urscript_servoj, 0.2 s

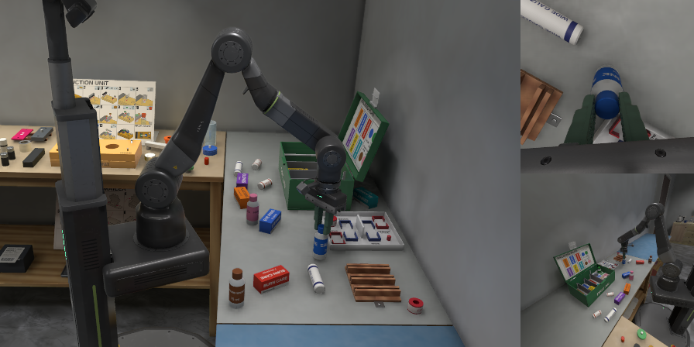R joints 27 34 90 0 55 -41, 449 -270 903, 0 0 -100, -25 97 0, 24. Torso joints 408. Base. Camera -279 -1318 1642, 41 81 -42, 90 -43 4
servoj([0.4668, 0.5930, 1.5793, -0.0033, 0.9685, -0.7225])
rq_move(200)
set_torso([0.408])
set_base([0.000, 0.000, 0.0000])

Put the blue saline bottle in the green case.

servoj([0.4677, 0.5298, 1.5324, -0.0031, 1.0782, -0.7237])
rq_move(211)
